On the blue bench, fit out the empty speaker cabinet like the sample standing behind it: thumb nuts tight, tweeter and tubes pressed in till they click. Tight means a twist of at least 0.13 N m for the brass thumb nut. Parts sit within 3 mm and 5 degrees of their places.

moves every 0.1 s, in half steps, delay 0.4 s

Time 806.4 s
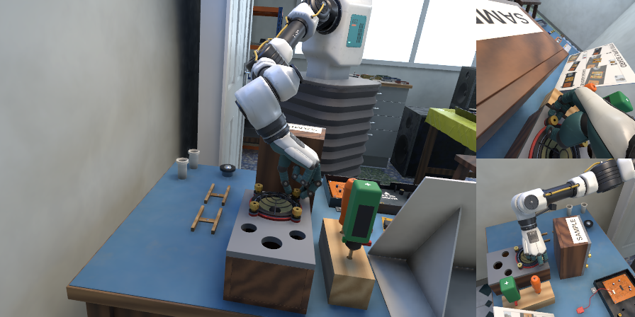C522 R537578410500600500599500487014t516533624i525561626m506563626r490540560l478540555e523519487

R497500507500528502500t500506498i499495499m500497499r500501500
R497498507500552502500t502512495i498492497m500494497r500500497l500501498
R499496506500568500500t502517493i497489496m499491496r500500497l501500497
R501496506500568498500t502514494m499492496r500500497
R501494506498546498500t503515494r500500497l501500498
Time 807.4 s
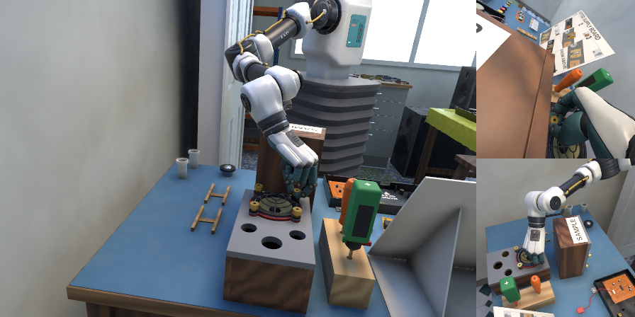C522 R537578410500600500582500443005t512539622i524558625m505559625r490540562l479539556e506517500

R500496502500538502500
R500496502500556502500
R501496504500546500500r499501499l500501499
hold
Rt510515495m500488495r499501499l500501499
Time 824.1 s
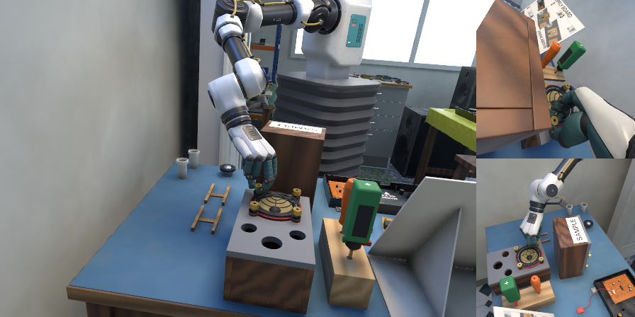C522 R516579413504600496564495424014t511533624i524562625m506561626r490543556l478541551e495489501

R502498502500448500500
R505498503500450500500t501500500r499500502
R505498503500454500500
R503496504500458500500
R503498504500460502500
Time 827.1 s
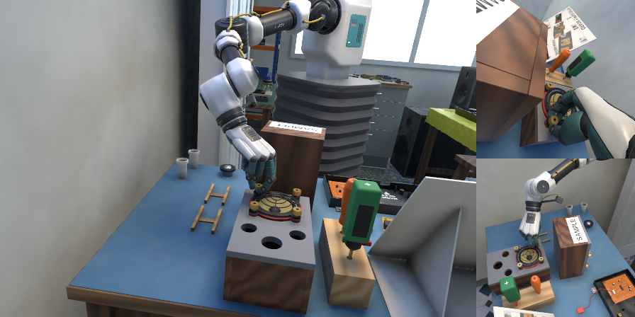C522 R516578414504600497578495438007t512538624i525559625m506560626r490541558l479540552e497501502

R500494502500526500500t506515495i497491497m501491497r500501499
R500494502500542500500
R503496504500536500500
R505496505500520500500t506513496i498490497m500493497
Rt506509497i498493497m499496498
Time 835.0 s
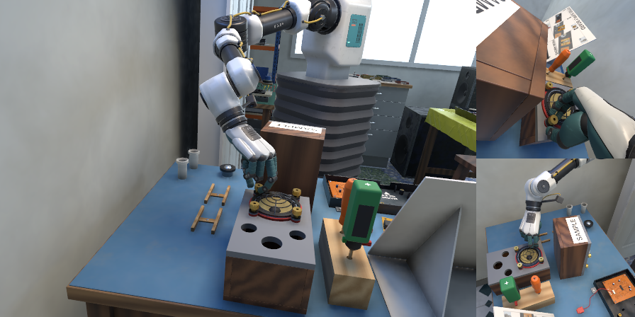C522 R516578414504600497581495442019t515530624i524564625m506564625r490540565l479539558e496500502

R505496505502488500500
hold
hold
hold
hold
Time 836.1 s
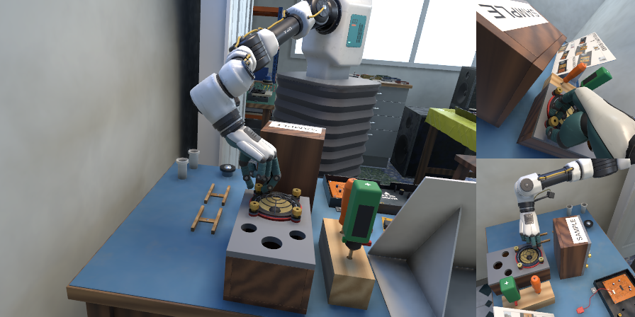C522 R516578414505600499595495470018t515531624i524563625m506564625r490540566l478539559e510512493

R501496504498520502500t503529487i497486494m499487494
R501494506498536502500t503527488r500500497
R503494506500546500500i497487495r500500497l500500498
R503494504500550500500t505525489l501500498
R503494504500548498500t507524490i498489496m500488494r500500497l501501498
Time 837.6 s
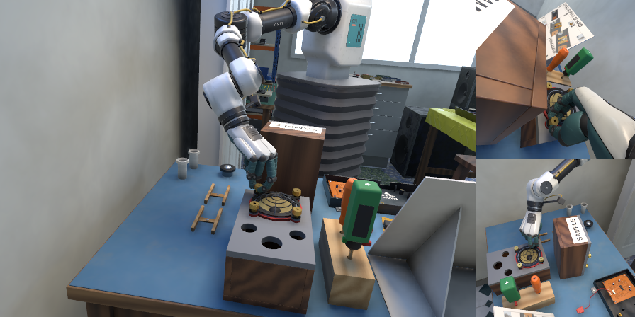C522 R516578414504600497575495434007t511536624i524557625m506561625r490541557l479541552e495498502

hold
Ri500502500m500502500
Rt502498500i500501500m500499500r500499503l501500502
Rt503498500i500501500r500499505l501499504
Rt504499500i500502500r500499506l501499505
Rm501500500r500500505l500499505
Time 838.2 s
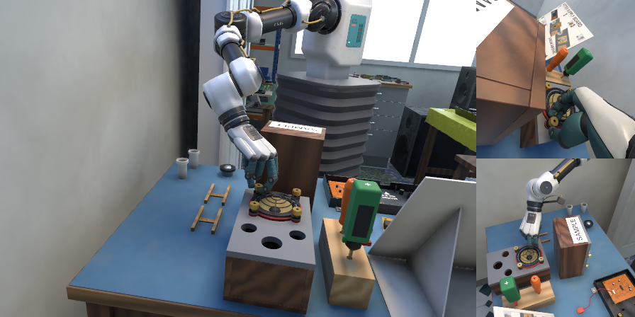C522 R516578413504600496575495434016t510532624i524562625m506564625r490541557l478540553e495498502

Rr500500502l500500502
Rr500501503l500500502
hold
R501496504500496500500i499500500
R500496502500478500500
R500496500500458500500
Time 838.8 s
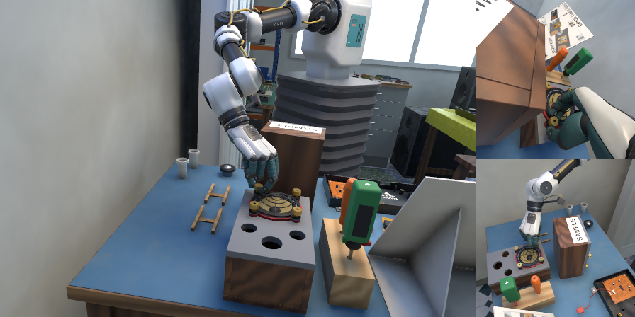C522 R516578413504600497575495434018t514530624i524564625m507563625r491540564l478539559e495498502

R502496502500450500500
R505498503500452500500
R503496504500458502500
R503496504500460500500t501500501
R505496505502472500500m500501501
R507496507502486500500
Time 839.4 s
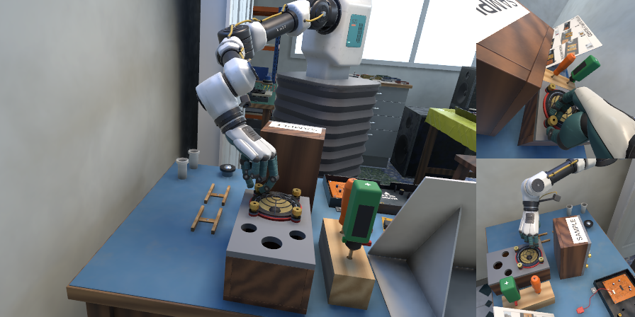C522 R516578413505600497587494452018t514530624i523564625m507563625r491540566l479539559e501508500

hold
hold
hold
R499498504t500506500i500497501m500496501
R499498504
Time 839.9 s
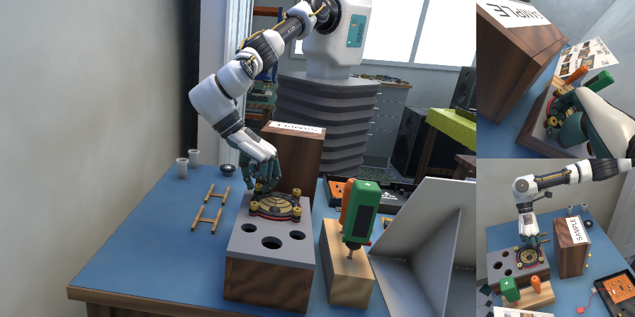C522 R516578413506600499597494477018t515530625i523564625m506562624r491540566l478539560e515512489

Ri500496500m500495500
R499498506500504502500t500507498i500496499m499497499
Rt501518494i499491497m499492496r499500498l501501498
R499496506498506502500t502525490i498488496m499489495r499500497
R501494504498518500500t502519492i498490496m500491496l501500497
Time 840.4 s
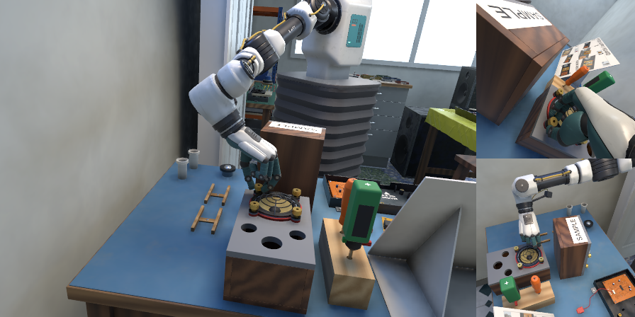C522 R516578413506600499597494477013t515533625i523562626m507561626r491540566l478539560e516512488

R501494504498532500500t502517494m500492497r500500497l500500497
R501494506500540500500t502514495i498492497m500493497r500500497
R501494506500542500500t502512496i498493498m500494497l500500498
R503494504500544500500t503510496i499494498m500494497r500500497l501501498
R503494504500546500500t503507498i499496499l501501498
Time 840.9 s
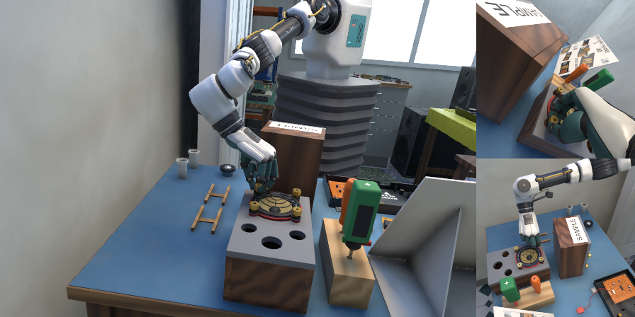C522 R516578413505600499596495473005t515539624i524559625m506558625r490540563l479540557e512513492

R503494504498546500500t504506498m499495498r500501497l500501498
R503494504498546500500i499497499m499493497l500500498
R500494502498548500500t506508498m499493497r500501498l500500498
R500496502500536500500t508509498m500491497r500501498l500501498
R503496504t508511497i498494498m500491496
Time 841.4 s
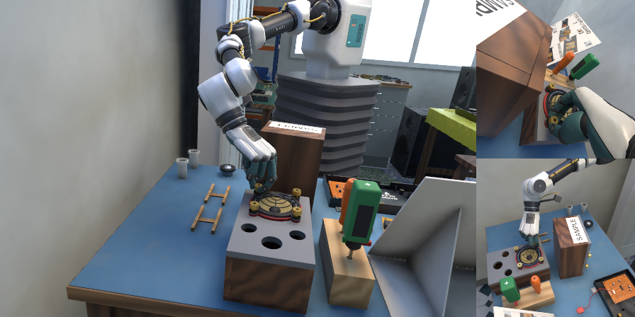C522 R516578414504600498581495442006t513538624i524558625m507560625r490540559l479540554e498503502

Rt508510497m500494497r500501499
R503496506500502500500t508511497m500495498r500501499
hold
hold
hold
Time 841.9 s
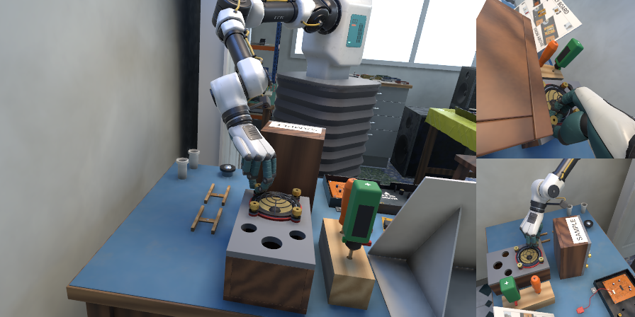C522 R516578413503600496560495420008t512536624i524560625m506559625r490542556l478541551e495485499

Rt505507498i499496499m500496498
R503496506500498500500t501502500i500499500m500499500
Rt500498500i500502500m500502500
Rt500497500i500504500m500504500
R501496506500498500500t501495500i500505500m500505500
R501494506500496500500
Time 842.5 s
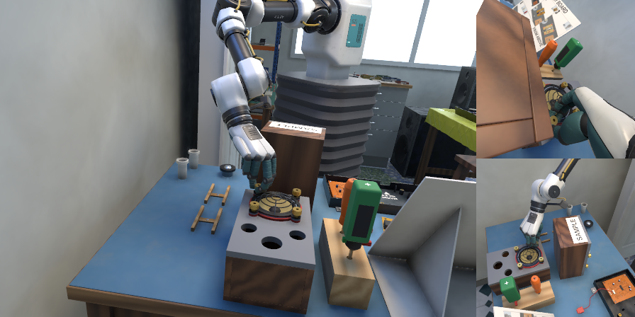C522 R516578413503600496560495420009t512536624i524560625m506559625r490543556l478542551e495485499

R501492504500480500500t502497500i500501500m500502500r500498504l501499504
R500494502500464500500t502499500r500497506
R500496502500454500500t502499500r500497507l500499505
R501498504500452500500t502500500r500500503l500499505
R503496504500454500500r500501504
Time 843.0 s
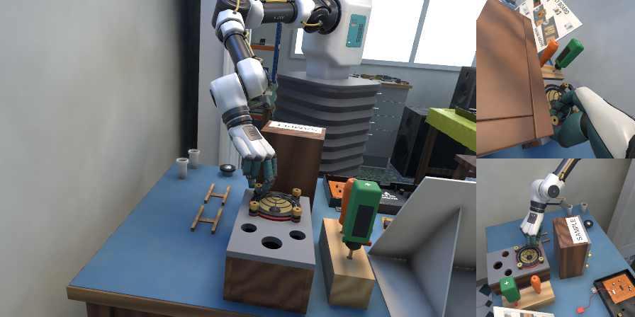C522 R516578413503600496561495421018t512531625i524563625m506563625r490543556l478542551e495486500

R505496503500458500500l501499503
R503496504500460500500r500500503
R501496504500460502500
R501498504500460502500
R505496505500470500500
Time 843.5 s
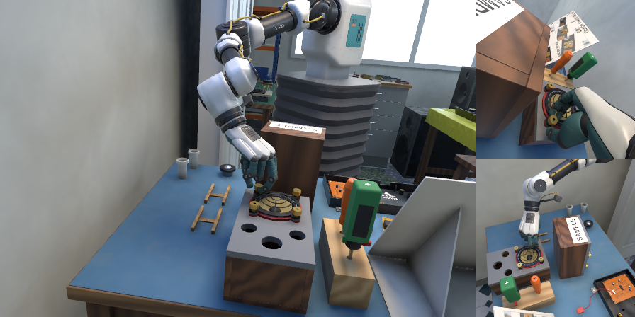C522 R516578413505600497584495446019t515530625i524564625m506564625r491540563l478540558e499505501

R507496505500484500500
R503496506
hold
hold
R503490506t500499500i500501500
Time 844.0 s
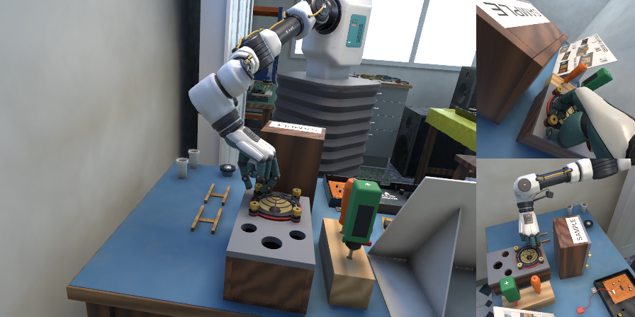C522 R516578413505600498597494475019t515530625i524564625m506563625r491540566l479539559e514513490

R503482504
R504466501500504500500
R507454497500508500500m500501500
R515456485500520502500
R523466471498534502500
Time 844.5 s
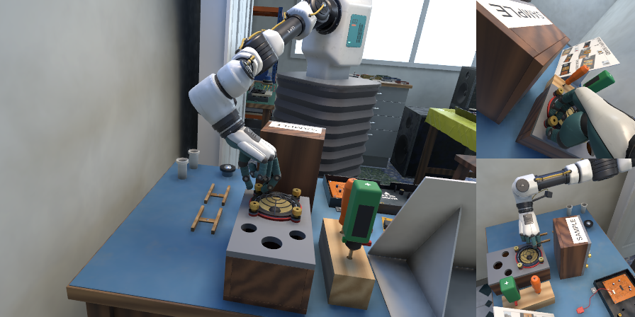C522 R516578413505600499597495477019t515530625i524564625m506564625r491540566l479539559e514512489

R525476462498542502500
R525480462498542502500
R522484465498542500500
R516486468498542500500
R509490474500542500500
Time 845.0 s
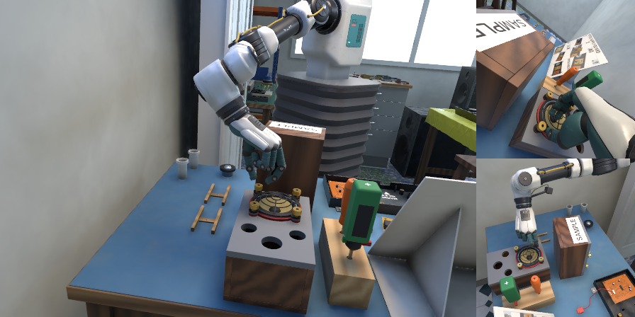C522 R518571409504600498594496466021t515529625i524565625m506565625r491540566l479539559e509510493

R506492478502544500500
R502496487502544500500
R498498490502542498500
R498500490502542498500
R504502489502542498500
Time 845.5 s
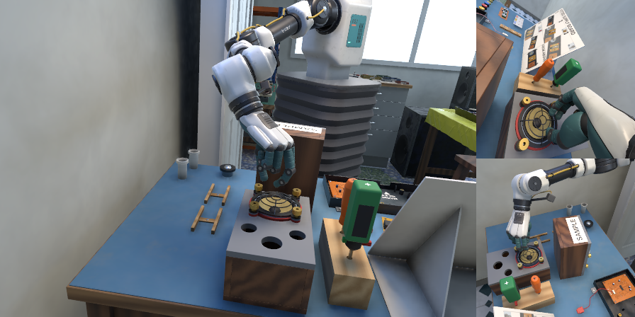C522 R522568401502600497576496436021t515529625i524565625m506565625r491540566l479539559e507510495

R514502487502542500500
R524502485502542500500
R533502481502542502500
R539504480502544502500
R542506477503544504500
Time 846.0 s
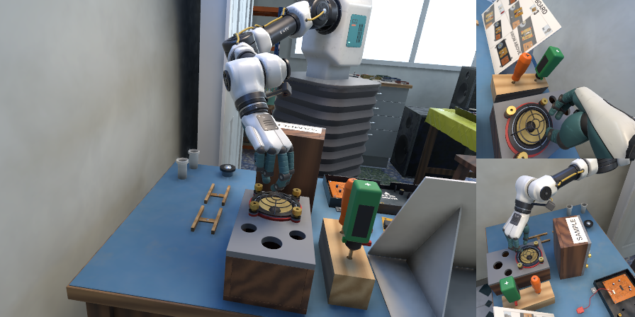C522 R522568397503600498549497413021t515529625i524565625m506565625r491540566l479539559e505512498

R544506477501542504500
R537514481501534504500
R528520486500526502500
R515516493500514502500
hold
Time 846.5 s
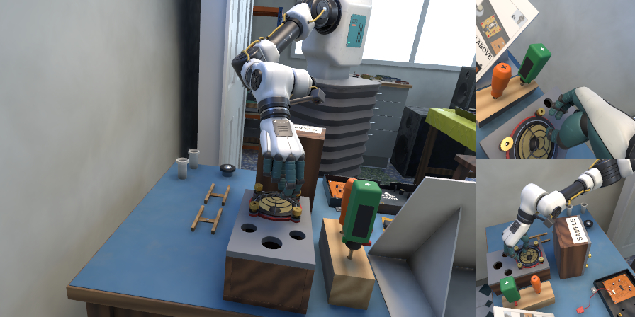C522 R529570392502600500516499401021t515529625i524565625m506565625r491540566l479539559e514523497

hold
hold
R501496504
R501500504t500501500i500499500m500499500
R501508504
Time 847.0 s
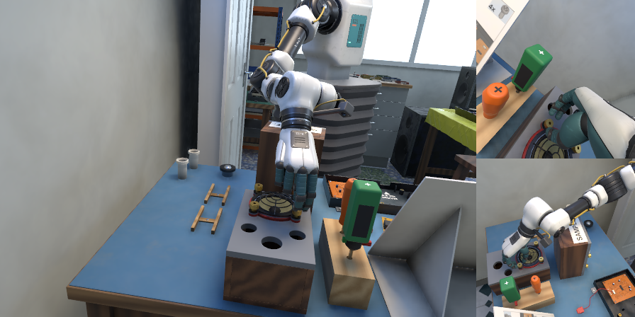C522 R535573389500600500498500400021t515529625i524565625m506565625r491540566l479539559e527530494

R499516504
R499518504
R500514502
R502508502
R502502502
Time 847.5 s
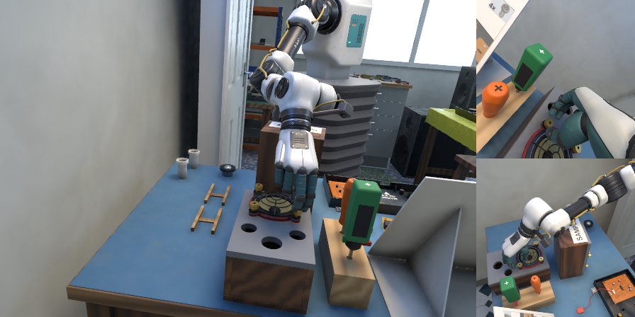C522 R534574389500600500498500400020t515529625i524564625m506564625r491540566l479539559e527530494

R501502504
hold
hold
Rt500505500i500495500m500495500
R501502504500502500500
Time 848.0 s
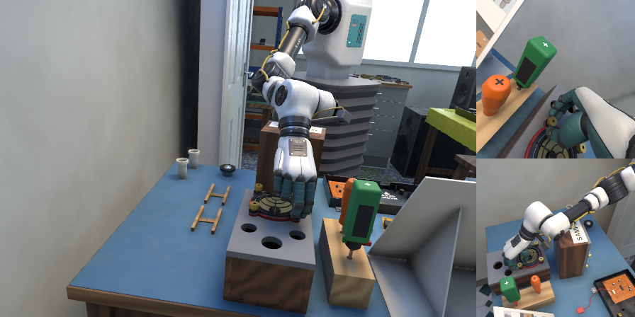C522 R534578389500600500498500400019t515530624i524564625m506564625r491540566l479539559e528531494

Ri500495500m500495500
Rt500505499i499497499m500498499
R501500504500502500500t502514495i498492497m500493497r499500498l500500498
R501498504500506500500t501505498i499497499m500497499r499500500l500500501
R500496502500524500500t501510497i499494499m500495499r500501498l500500498
R503496504500546500500t502516495i498491498m499492497r500500497l500500497
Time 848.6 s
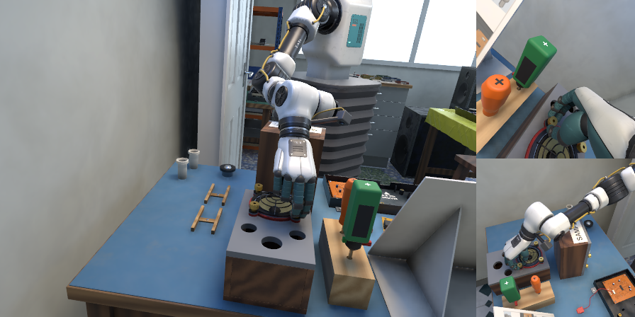C522 R534578389500600500497500400011t515534625i525560626m506560625r491540566l479539559e528531494

R502498502500580500500t502517494i498491497l501500497
R502498502500606502500t504519493i498491496m499490495r500500497l501501498
R502498502502612502500t506518493r500500497l501501498
R502496502500604502500t508517494m500494497
R502496502500582502500t510515495i497492497r500500497l500500498
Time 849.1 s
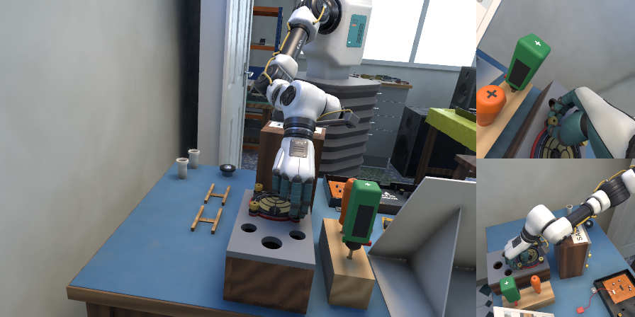C522 R535578389501600500477500403008t513536624i524558626m506560626r490540563l479539557e531533494

R501496504500550502500t510516495m500492497r500501497l500500498
R499494504500520500500t511518494m500490496l500500498
Rt511519493i498492497m500489495l500501498
Rr500501499
Rt509516495i498493498m500491496
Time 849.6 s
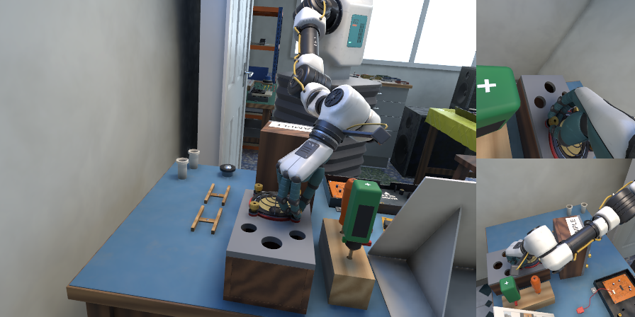C522 R535578388500600500414500448007t510536623i524557625m506560625r490540559l479540554e553530484

Rt504507498i499497499m500496499
Rt499499500i500501500m500501500r500499500l500499501
R499496504500498500500t500497500i500503500m499503500
Rt500496500i500505500m499504500
hold
R503496504500496500500m500502500
R503496504500470500500t502498500r500499502l501500502
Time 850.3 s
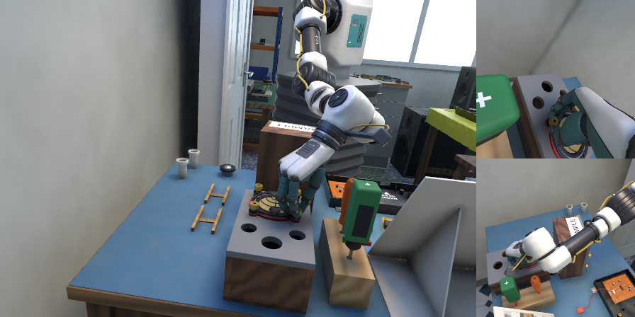C522 R535578388500600500412500452009t511535624i524558625m507560625r490542557l478541551e556528482

R501496504500436500500t503498500r500500506l501499504
R497494507498412500500i499501500l500499503
R497494505498402500500t503499500r500500504
R499494504500400498500l500500502
R500494502500400498500r500500502
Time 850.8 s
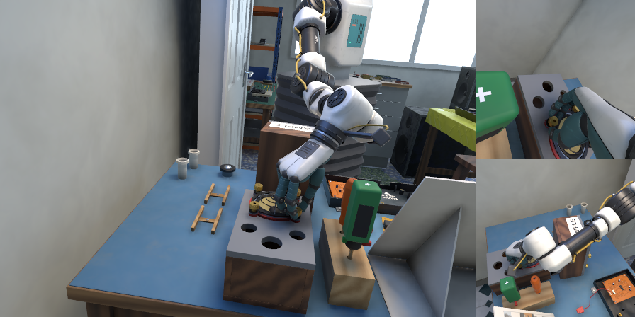C522 R535579388500600501416500446017t511531624i524562625m506564625r491540557l478540552e554529484

R502494502498424498500
R500494502498460500500r499500503l501500503
R501496504
hold
Rt498499501
